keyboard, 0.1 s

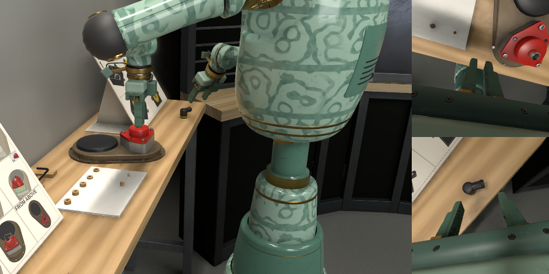R -10 479 1602, -40 83 39, 72 2 69, 58. L -163 422 1170, -1 100 -1, 10 1 100, 12. Base. Camera 1422, 1 37 93, 100 -4 0

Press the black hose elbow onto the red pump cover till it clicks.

R> a2 L> a2 r1 s23
